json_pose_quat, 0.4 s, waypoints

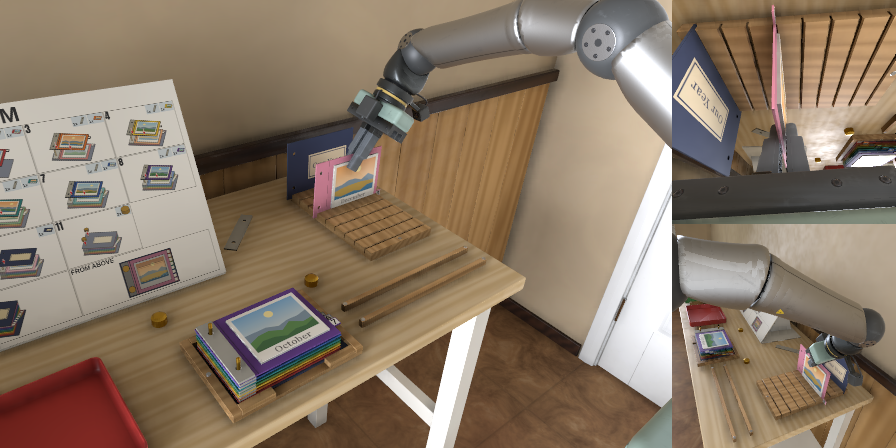R 725 92 101, 4 57 -82, -100 0 -5, 4. Camera 51 685 536, 65 -54 -53, -61 -79 6
{"arm": {"position": [0.725, 0.092, 0.101], "rotation": [0.230, -0.679, 0.669, 0.196], "gripper": 0.004}}

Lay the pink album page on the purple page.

{"arm": {"position": [0.724, 0.097, 0.110], "rotation": [0.230, -0.679, 0.670, 0.194], "gripper": 0.000}}
